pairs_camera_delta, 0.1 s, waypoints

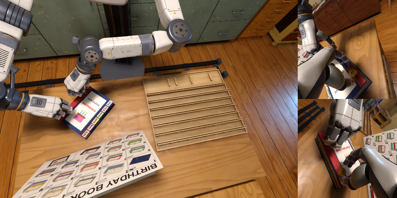R -366 46 574, -8 39 92, 100 -3 10, 31, tips 15 24 124, 23 69 125, 6 70 125, -10 41 66, -21 39 59. L -304 -44 619, -8 40 91, 79 -53 30, 31, tips 15 -24 125, 24 -70 126, 6 -70 126, -10 -40 66, -21 -39 60. Base. Camera 656, 8 -39 -92

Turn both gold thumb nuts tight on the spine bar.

R: position x=-3 y=+5 z=+13 rotation rx=+0.0 ry=+0.2 rz=+0.5 grip=+1 thumb thumb_x=+0 thumb_y=+0 thumb_z=+0 index index_x=+0 index_y=+0 index_z=+0 middle middle_x=-1 middle_y=-1 middle_z=+0 ring ring_x=+0 ring_y=+0 ring_z=+0 little little_x=+1 little_y=+0 little_z=-2 | L: position x=-1 y=+5 z=+13 grip=-1 thumb thumb_x=+0 thumb_y=+0 thumb_z=+0 index index_x=+0 index_y=+0 index_z=+0 middle middle_x=+0 middle_y=+0 middle_z=+0 ring ring_x=+0 ring_y=+0 ring_z=+0 little little_x=+0 little_y=+0 little_z=+0 | base forward=+0 left=+0 turn_left=+0.0
